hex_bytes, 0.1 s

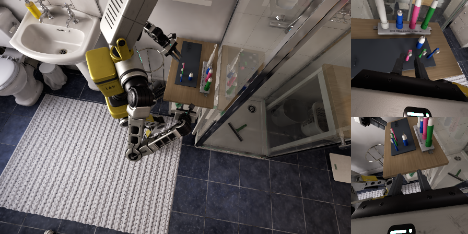R 109 838 394, 15 58 80, 98 0 -19, 39. L 71 865 778, 71 60 -37, -47 0 -89, 27. Base. Camera 973, 5 93 37, 100 -5 0

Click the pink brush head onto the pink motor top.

800800800800800800A53800800800800800800C0D800800800
